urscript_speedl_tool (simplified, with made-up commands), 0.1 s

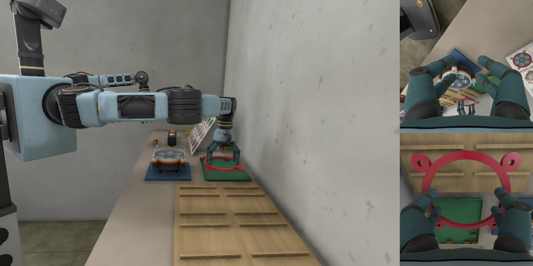R 107 302 838, 1 100 0, -100 1 -9, 93, tips 18 -55 131, 19 54 132, -19 54 132, -19 -55 132. L -261 210 1155, 19 97 -17, 66 0 75, 36, tips 18 26 130, 19 -26 131, -19 -26 131, -19 26 131. Base. Camera 422, 1 23 97, 100 -5 0

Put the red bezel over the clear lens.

right: speedl(in_tool([-0.137, 0.203, -0.048, 0.00, 0.00, 0.00]), a=5)
right: rq_move(0)
right: set_thumb([0.000, 0.000, 0.000])
right: set_index([0.000, 0.010, 0.000])
right: set_middle([0.000, 0.010, 0.000])
right: set_ring([0.000, -0.011, -0.004])
left: speedl(in_tool([0.000, 0.000, 0.000, 0.00, 0.00, 0.00]), a=5)
left: rq_move(172)
left: set_thumb([0.000, 0.000, 0.000])
left: set_index([0.000, 0.000, 0.000])
left: set_middle([0.000, 0.000, 0.000])
left: set_ring([0.000, 0.000, 0.000])
set_base([0.000, 0.000, 0.00])
